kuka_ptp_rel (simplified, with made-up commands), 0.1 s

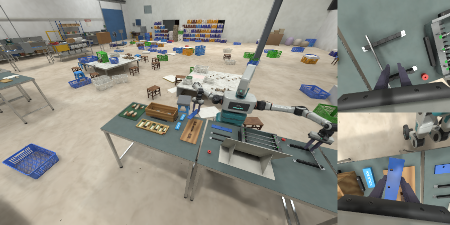R joints 63 122 -38 131 -65 95 -141, 236 -450 123, 14 -6 -99, 38 93 0, 49. L joints 123 70 -114 67 -82 102 -23, 445 569 88, 0 -2 -100, -31 -95 2, 28. Torso joints 260. Base. Camera 1478 -373 1007, -76 -25 -59, -31 95 -1

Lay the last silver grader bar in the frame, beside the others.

R: PTP_REL {A1 0.05, A2 0.05, A3 0.04, A4 0.00, A5 0.06, A6 0.04, A7 -0.03}
R: GRIP(38.4)
L: PTP_REL {A1 -1.83, A2 -1.75, A3 -0.79, A4 -5.67, A5 1.04, A6 -1.42, A7 -0.51}
